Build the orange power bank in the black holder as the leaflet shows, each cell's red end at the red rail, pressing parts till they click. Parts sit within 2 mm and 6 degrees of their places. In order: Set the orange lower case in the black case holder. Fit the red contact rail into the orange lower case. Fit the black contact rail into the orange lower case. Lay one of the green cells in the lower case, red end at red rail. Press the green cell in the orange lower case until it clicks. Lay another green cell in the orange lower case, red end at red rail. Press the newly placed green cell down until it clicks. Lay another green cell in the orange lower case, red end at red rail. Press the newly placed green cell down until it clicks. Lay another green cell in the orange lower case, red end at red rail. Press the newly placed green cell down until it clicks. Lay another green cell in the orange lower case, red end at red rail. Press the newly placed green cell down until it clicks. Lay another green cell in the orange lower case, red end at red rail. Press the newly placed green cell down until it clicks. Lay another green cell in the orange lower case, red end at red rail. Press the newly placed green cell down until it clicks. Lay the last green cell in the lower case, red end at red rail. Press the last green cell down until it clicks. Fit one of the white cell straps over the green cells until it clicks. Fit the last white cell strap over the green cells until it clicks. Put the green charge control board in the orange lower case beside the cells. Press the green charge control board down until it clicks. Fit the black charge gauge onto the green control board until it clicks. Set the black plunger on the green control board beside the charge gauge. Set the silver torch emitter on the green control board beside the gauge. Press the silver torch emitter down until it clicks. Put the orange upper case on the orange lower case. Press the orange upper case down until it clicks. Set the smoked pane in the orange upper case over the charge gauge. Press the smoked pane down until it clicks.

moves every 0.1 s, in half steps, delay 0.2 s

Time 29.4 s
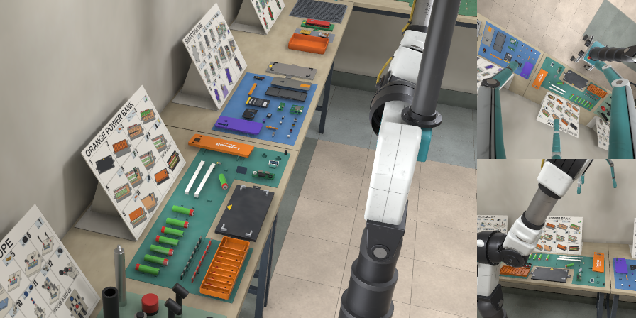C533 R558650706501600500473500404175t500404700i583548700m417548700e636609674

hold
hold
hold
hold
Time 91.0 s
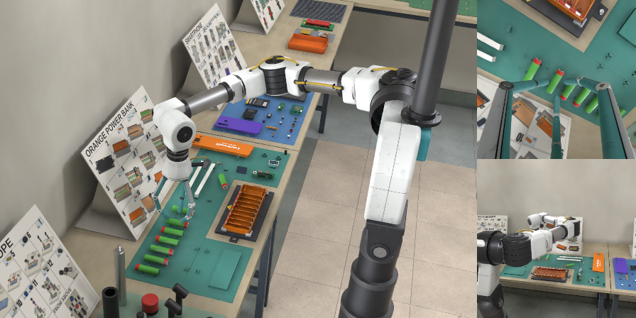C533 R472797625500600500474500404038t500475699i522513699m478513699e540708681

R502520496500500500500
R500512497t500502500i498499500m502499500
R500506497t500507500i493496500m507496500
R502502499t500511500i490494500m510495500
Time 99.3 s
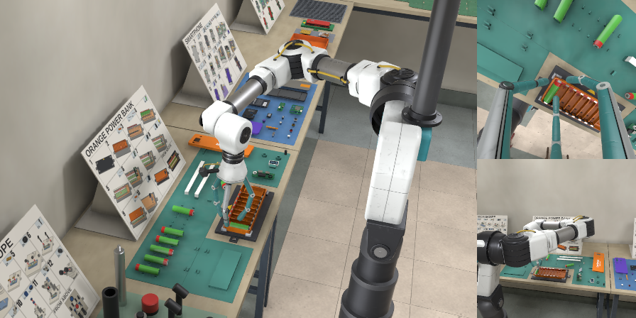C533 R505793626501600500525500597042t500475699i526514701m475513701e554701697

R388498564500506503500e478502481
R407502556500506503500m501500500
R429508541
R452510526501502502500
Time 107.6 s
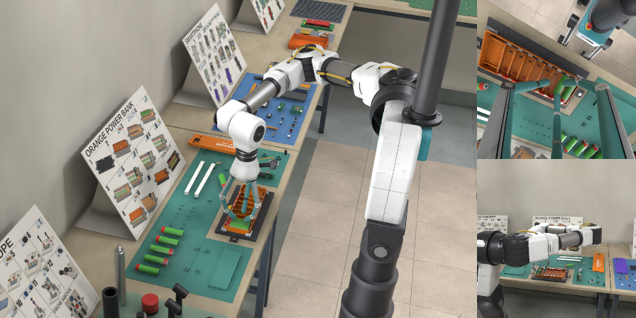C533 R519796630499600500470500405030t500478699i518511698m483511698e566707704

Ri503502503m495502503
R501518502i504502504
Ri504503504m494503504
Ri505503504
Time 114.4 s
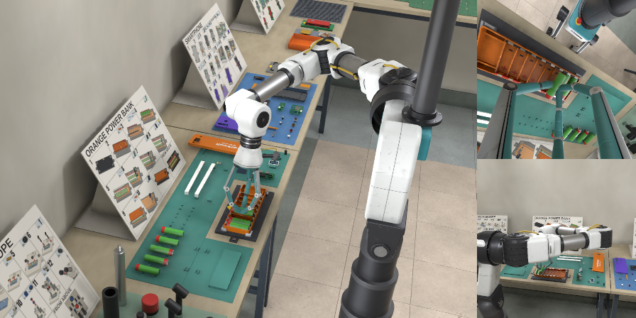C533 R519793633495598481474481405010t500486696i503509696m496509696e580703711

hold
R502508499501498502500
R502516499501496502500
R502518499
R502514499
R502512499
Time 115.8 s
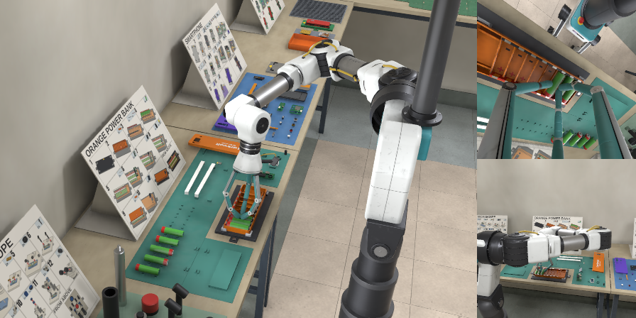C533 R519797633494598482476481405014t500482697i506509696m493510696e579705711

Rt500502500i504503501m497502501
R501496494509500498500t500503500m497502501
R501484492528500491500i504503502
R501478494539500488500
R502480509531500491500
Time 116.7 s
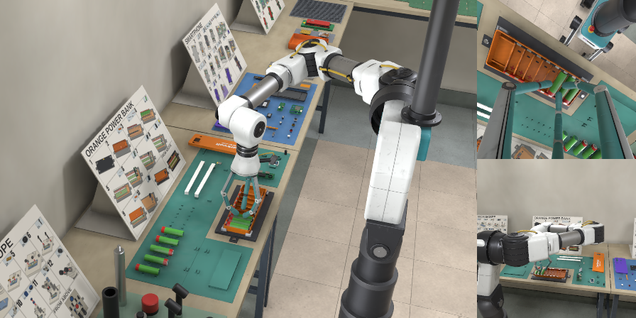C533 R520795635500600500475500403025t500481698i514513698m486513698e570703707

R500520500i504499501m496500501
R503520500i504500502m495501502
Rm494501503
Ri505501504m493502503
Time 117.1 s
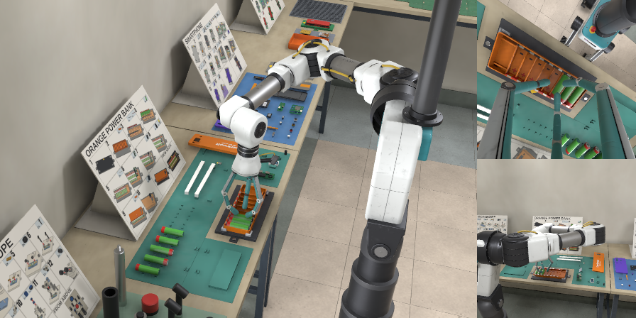C533 R520796636499600499475499403029t500477699i517511697m484510697e570704707

Ri506501504
Rm492503504
Ri507502504m491504504
R501516502t500498500i510503505m489505504
R501504502i511503505m488506504e497494500
R497492500i512503505m487506505
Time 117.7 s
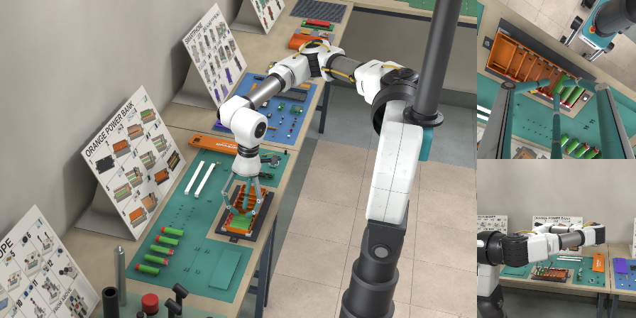C533 R520796636499600499475499403028t500477699i516511697m484510698e570704707

R481484492i513503505m487506504
R459480479i512502503m491504502
R425482464503500500500m498501500
R397488453i496499498m506497498
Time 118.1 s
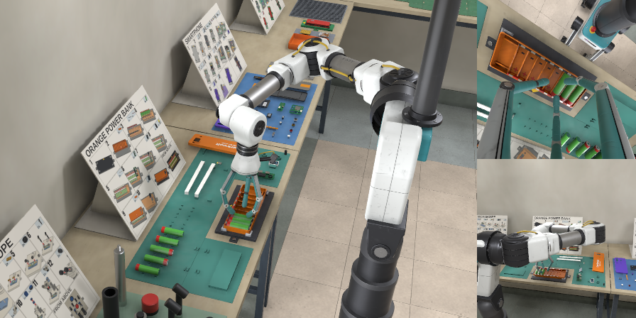C533 R518794636500600500475500403046t500475699i527514703m471516702e567703706

R378494444i492498497m508496498
R369496443500502500500m506497498
R369496443e411502419
R376498446
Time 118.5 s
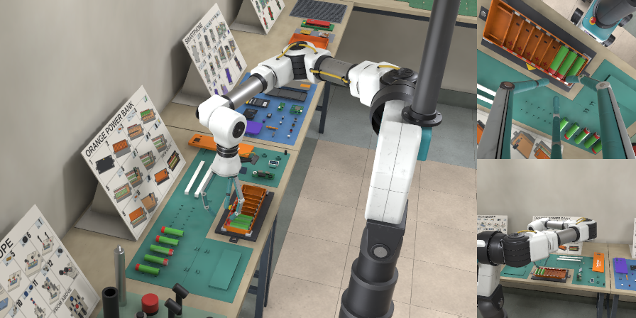C533 R500793628500600501475501403040t500475699i524513700m477513700e551704694

R387498450
R403500458
R426506468
R450512477501502504500
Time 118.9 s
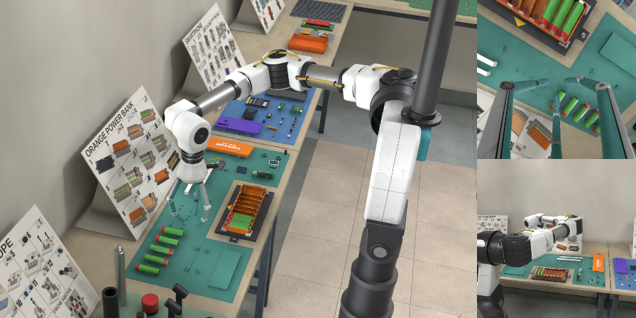C533 R479793619501600501474501403038t500475699i523513700m478512700e538704679

R473510488
R491504494
hold
R503498498500500500500
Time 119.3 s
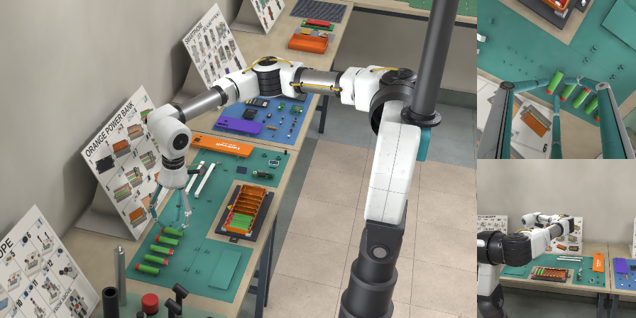C533 R470795615500600501473501404038t500475699i523513700m478512700e534705674

hold
hold
hold
hold
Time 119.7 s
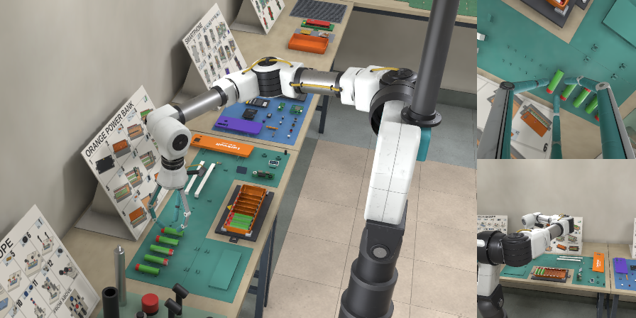C533 R470795615500600501473501404038t500475699i523513700m478512700e535705674

hold
R498514497
R495530496498498501500
R496540495
R498534497
R500522497
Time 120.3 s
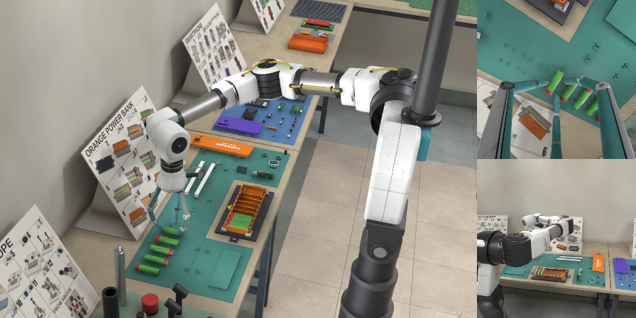C533 R469799615500600500474500403038t500475699i523513700m478512700e534708673

R502514499t500503500i497499500m503499500
Rt500508500i492496500m507496500
Rt500503500i497499499m502499500
Rt500510497i485492495m513493496
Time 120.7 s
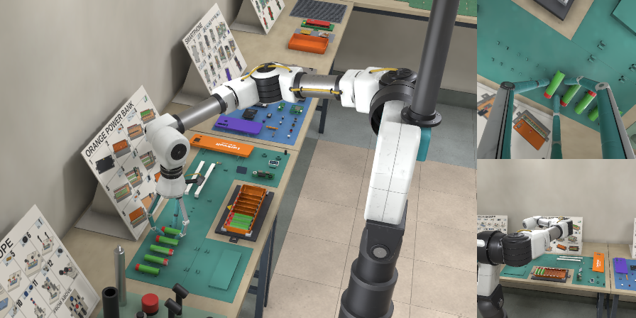C533 R469802615500600500474500403032t500479700i521512700m481511700e535710672

Rt500524490i470482486m529483486
Rt500537483i456474475m544475474
Rt500540480i464474476m535474476
Rt500541481i463473475m537474475
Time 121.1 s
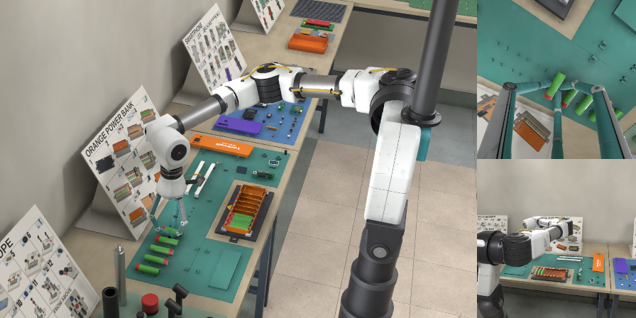C533 R469803615500600500474500403009t500483698i504507695m496507695e535710673

R500498497
Rt500539482m537473475
hold
hold
R504476499
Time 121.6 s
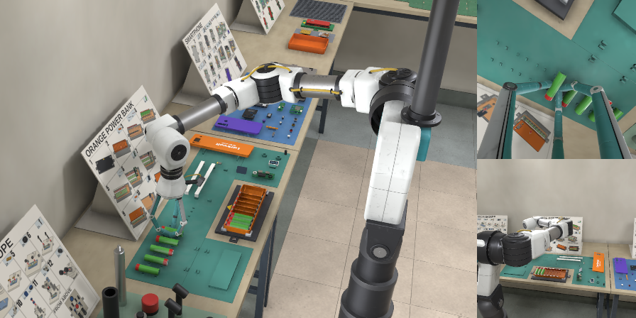C533 R469803615500600500474500403009t500484697i503508694m497508694e535710672

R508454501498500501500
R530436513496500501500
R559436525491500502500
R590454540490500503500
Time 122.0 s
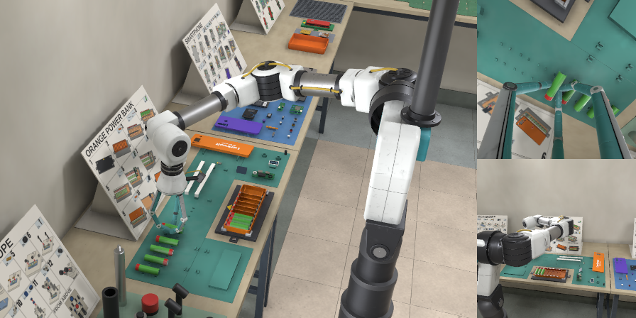C533 R470797616499600499474499403009t500484697i503508694m497508694e536707675

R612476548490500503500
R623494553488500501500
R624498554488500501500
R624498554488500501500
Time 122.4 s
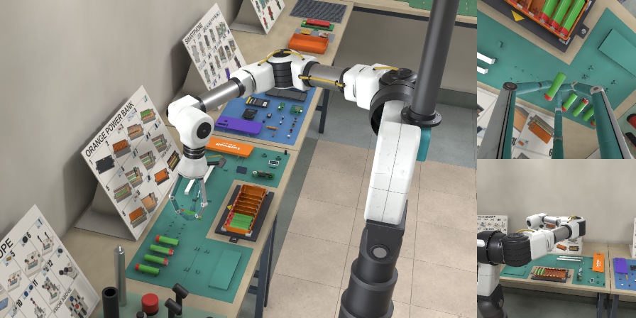C533 R487792624497600493474492404009t500484697i503508694m497508694e550705693

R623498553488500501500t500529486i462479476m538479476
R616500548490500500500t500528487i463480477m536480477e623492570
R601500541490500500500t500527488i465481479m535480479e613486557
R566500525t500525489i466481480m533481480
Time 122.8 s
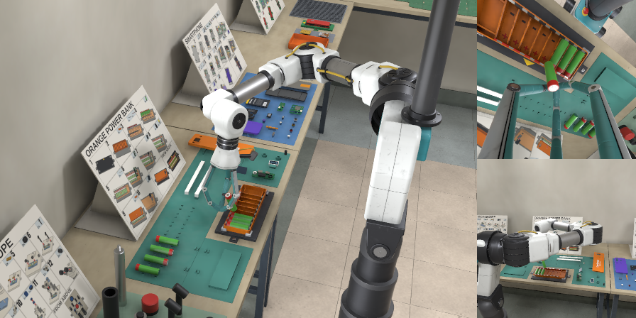C533 R508792633495599486474485405000t500495693i504501694m497502694e571705707

Rt500490506i508505506m492505506
R507498500t500496503i499500502m501500502
Rt500491504i507505504m493504504
Rt500497502
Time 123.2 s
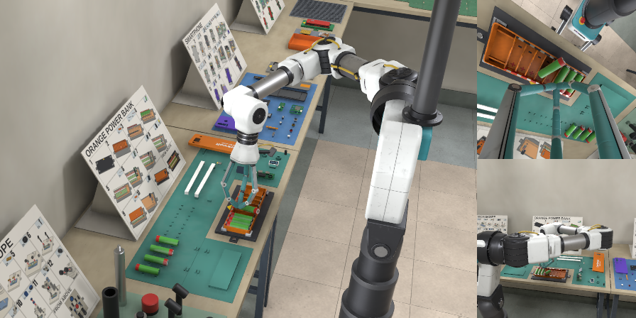C533 R517792636495598483474482405002t500490698i506503698m495503698e580703711

hold
hold
hold
hold
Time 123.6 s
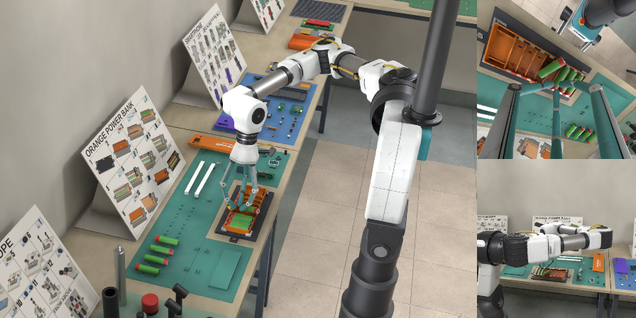C533 R517792636495598483474482405012t500487700i511506700m489506700e580703711

hold
R502496496501480502500
R503492498501460504500t500498500i502501500m498502500
R502486499502432506500t500492500i507504500m493504500
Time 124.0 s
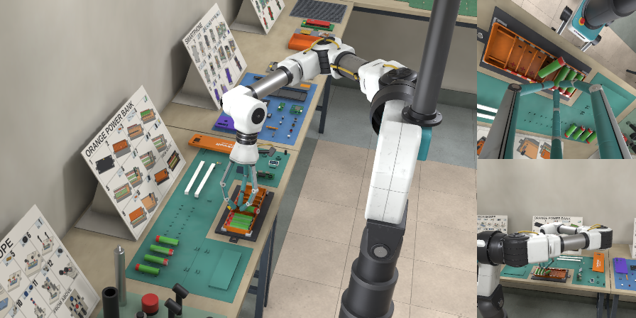C533 R517792636495598483477482404012t500487700i511507700m489506700e580703711

R504484502503412508500t500488500i510506500m489506500
R507484502502394509500
R511486504500386510500e497490500
R512488506497382510500e498488501
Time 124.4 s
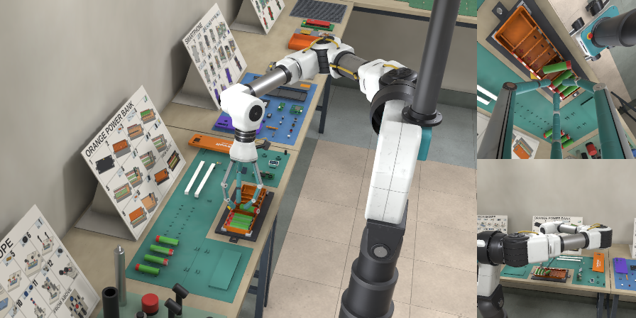C533 R518789637500599483533484407036t500475700i521512700m479512700e579703711

R513492508496380511500
R513494508496380511500
R514496509493380510500
R514496509490380510500
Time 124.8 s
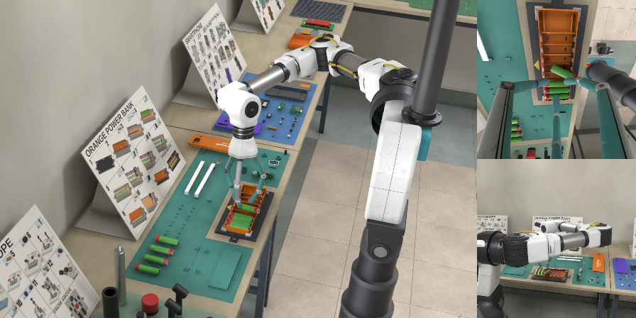C533 R520788639506598483582485445037t500475700i522513700m478512700e578701711

R514498509487380510500
R514498509487380510500e504500502
R516500508486384511500e500494500
R515500506484394509500e500496500
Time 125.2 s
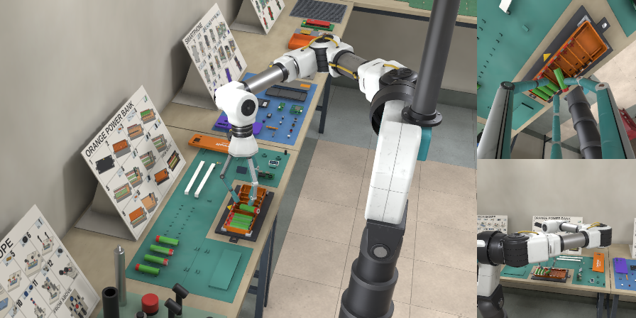C533 R522788641513598483598490514037t500475700i522513700m478512700e578702711

R512502506486406508500
R508502504488426507500
R506504501491446504500
R504504499494468502500
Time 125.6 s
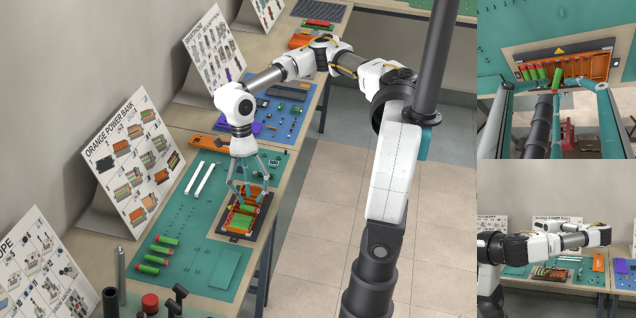C533 R525789642518597483574498567037t500475700i522513700m478512700e578701711

hold
hold
R500498497
hold
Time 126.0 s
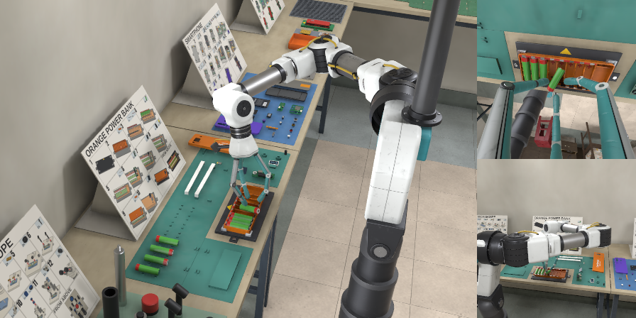C533 R525789642519597483564500577037t500475700i522513700m478512700e578702711

hold
hold
hold
hold
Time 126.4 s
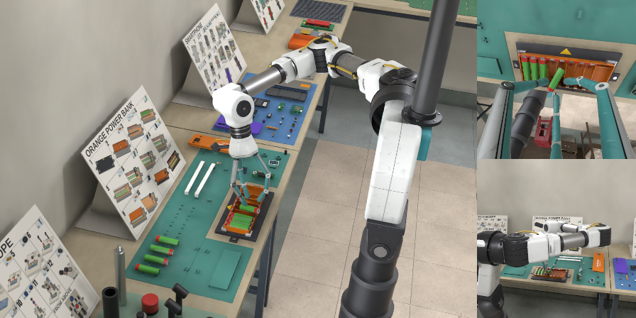C533 R525789642519597483564500577037t500475700i522513700m478512700e577702711

R503512498499498498500
R505526496498498497500
R506532495
R506526495
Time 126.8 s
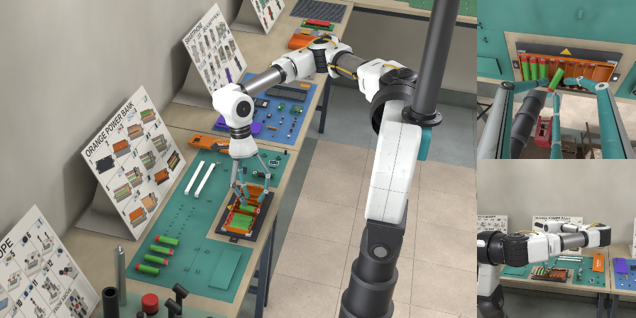C533 R525791642520596483564500577037t500475700i522513700m478512700e577703710

R506518495
R506512495500500500500t500503500i497498500m503499500
Rt500509500i492495500m508496500
Rt500504500i498499500m502499500
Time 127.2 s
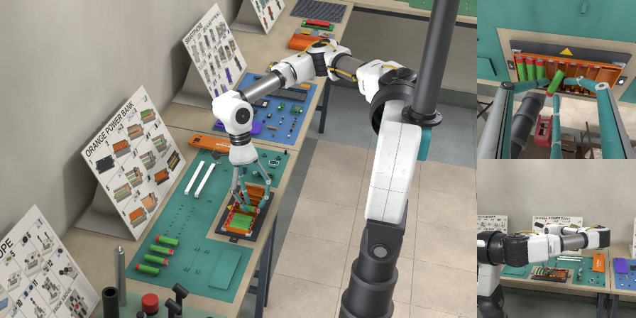C533 R526796642521596482563500577036t500476700i521512700m478512700e577705710

R500498497t500512496i485491495m514492495
Rt500526489i468481484m532481484
Rt500539481i454473472m546472472
Rt500541480i464472475m535473477
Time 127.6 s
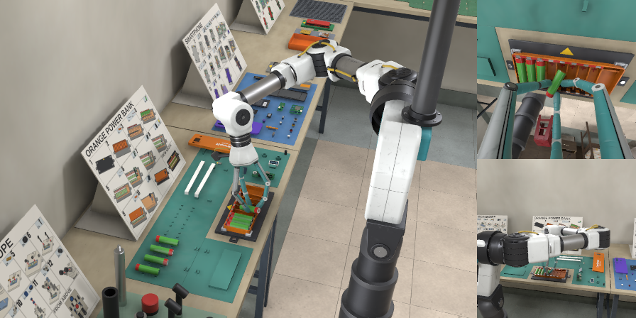C533 R526796642521596482563500577010t500484698i505508696m496508695e577705710

Rt500541480i464469474m532470478
Rt500538483i464467473m531468478
Rm530467477
hold
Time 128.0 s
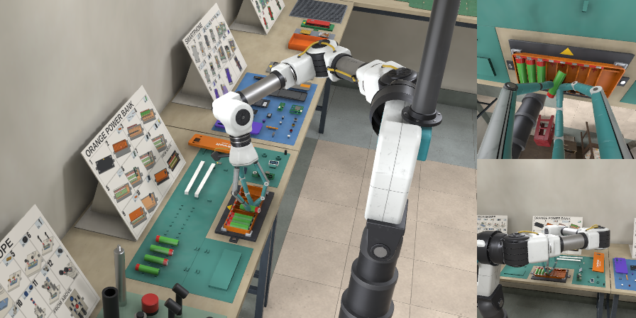C533 R526796642521596482563500577009t500487696i505509697m498510696e577705710

hold
R502488499i464466472m529466477
R502478499502502499500
R500470497503512498500i465466473m527466478
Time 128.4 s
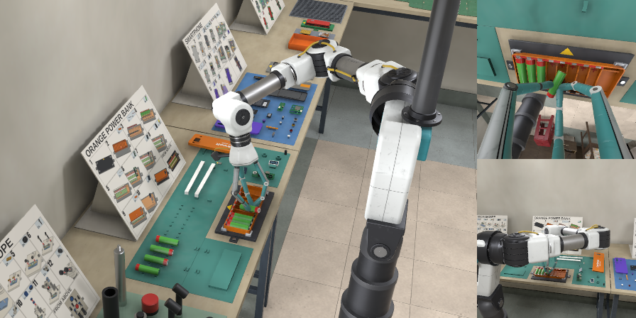C533 R526796642521596482563500577009t500486696i505509697m498509696e577705710

R501472494506526498500
R501478494509550496500i466465473m526465478
R499484496514572495500
R496490495517590492500i467465473m525465479e512490506
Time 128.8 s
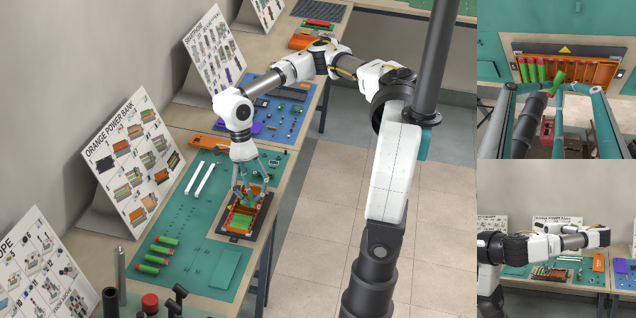C533 R526791641520596482574497568009t500486696i505508697m498509696e578703711

R492494493518598491500e509490506
R493494490516604491500i468464473m524465479e512492506
R492496493516604491500i468464474m523464480e512496506
R494496495513606490500e515498506
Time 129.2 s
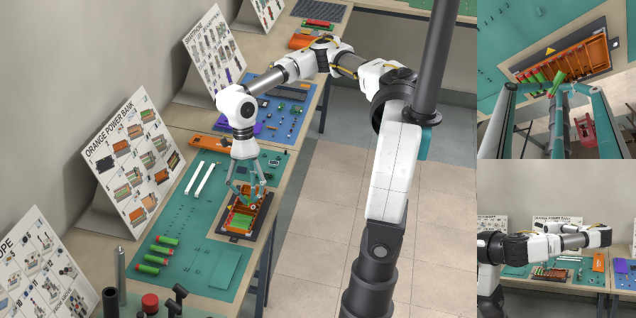C533 R525790641514597482598489517009t500486697i505508697m498509696e579702711

R492498493511606492500i469464474m522464480e515498506
R494498492508606491500
R493498490508606491500i471464474m521464481
R494498492506606491500
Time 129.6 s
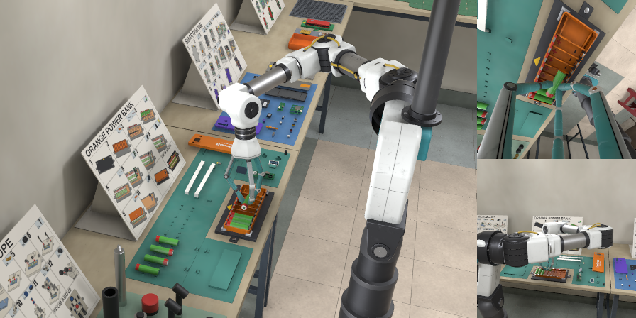C533 R523790640508598482588484454008t500485697i504507697m497508696e581701712

R494498492506606491500i472463475m519464482
R494500495503606490500
R495502494501604492500e512500503
R496504495500598493500
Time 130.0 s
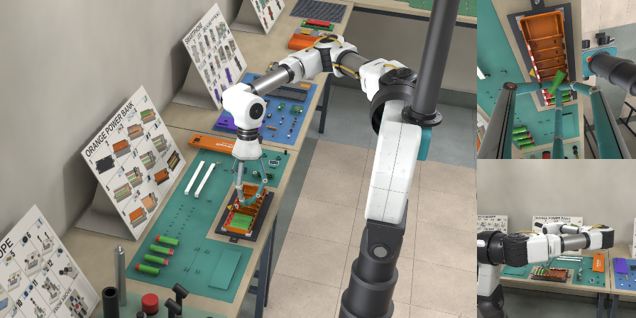C533 R521790639502598482542483411008t500484697i504507697m497507696e582702713

R498506494500590493500
R499506496498572494500
R501506494496554495500
R502502496498532497500
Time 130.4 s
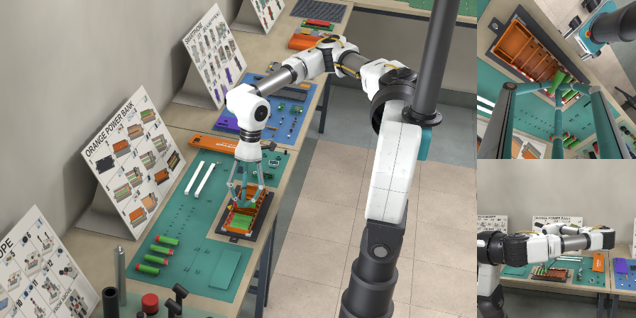C533 R520792639496598482488482402008t500484697i504507697m497507696e584703713

hold
R502498499
hold
hold
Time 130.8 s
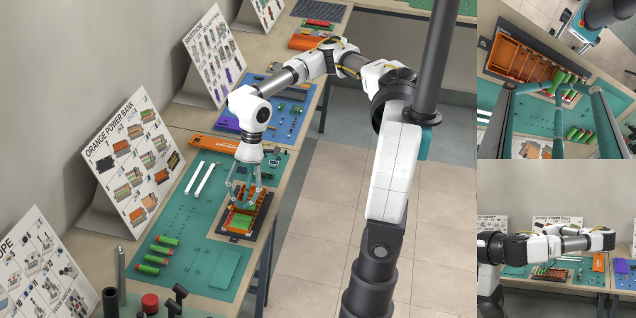C533 R520792639495598482474481405008t500484697i504507697m497507696e585703713

Rt501541481m518465482
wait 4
R501506494501506502500
R500514493501510504500
R501516494
R500512497
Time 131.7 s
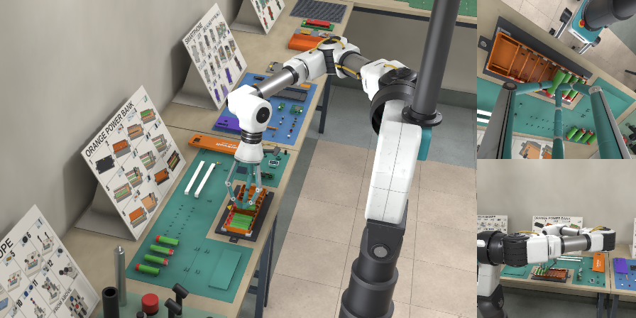C533 R520793638494598482473481406008t500484697i504507697m497507696e585704713

R502510499
R500512497t501531487i473476481m518477487
Rt500511497i492490495m505491497
Rt500499500i501500500m499500500
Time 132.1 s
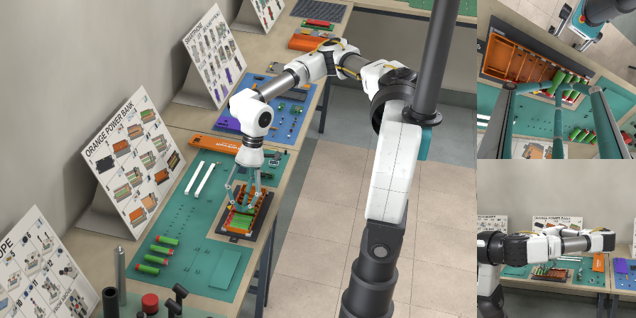C533 R520796638492598482471481406008t500484697i504507697m497507696e585705713

Rt500498500i501500500m499500500
R502496496t500498500i502501500m499501500
Rt500495501i506503501m494503501
Rt500494501i511504501m489504502
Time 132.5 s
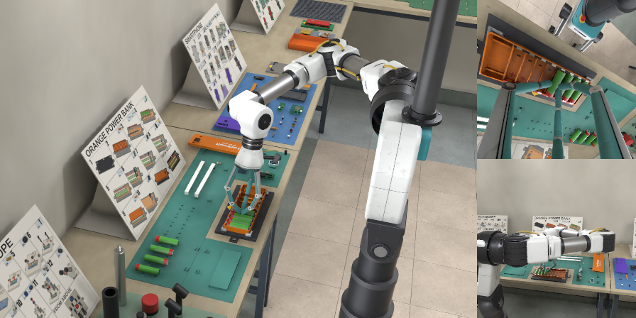C533 R519797638492598482471481406011t500483697i506507697m495508696e585705713

Rt500496502i511504502m489503502
Rt500500501i510504502
R502496496508500497500i508504502
R502488493526500488500t500502500i508504502m498501501e436488478
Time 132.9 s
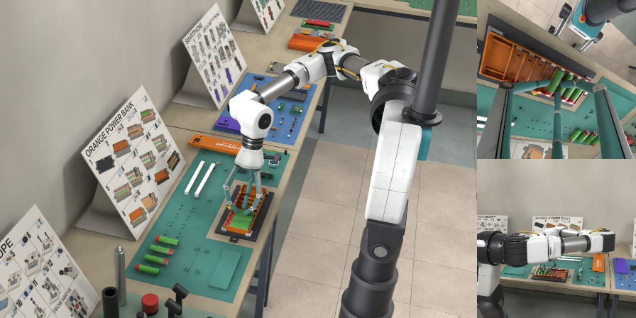C533 R519796638492598482471481406027t500476699i514510698m485511698e585705713

R504482495538500484500m499500500
R505484506532500489500
R512496516t500499500i499500500m499500500
R512508516i498498499
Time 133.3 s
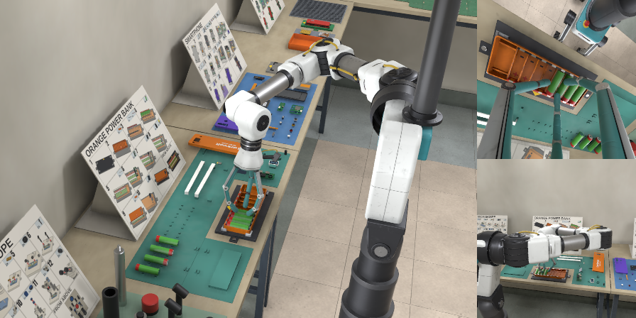C533 R520795639498600496470496405033t500479699i522513700m482512699e574703709

R509518508i498498500m498500501
R501520502t500499501
R500522500m498500501
hold
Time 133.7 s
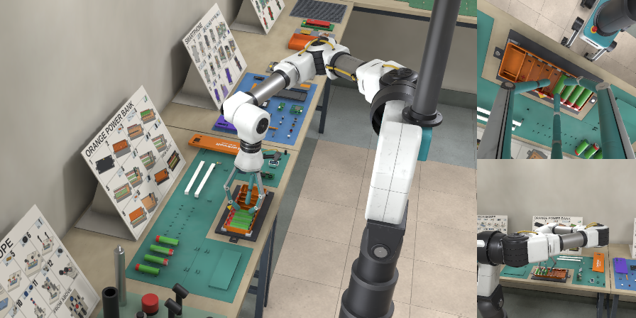C533 R522796641499600500470499405032t500478699i521512698m482511699e575703709

Rm497502502
hold
Ri499501503
Rm496503503
